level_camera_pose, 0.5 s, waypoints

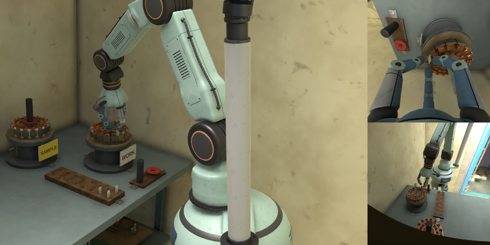R -187 625 1530, 9 98 20, -54 -12 84, 20, tips 0 -18 147, 15 9 146, -15 8 146. Base. Camera 806, 3 37 93, 100 -7 0
R453656633509598520446488584020t500500500i500500500m500500500 B500500500

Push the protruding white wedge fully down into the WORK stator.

R453658631508596526431486571019t500501499i499500500m500501500
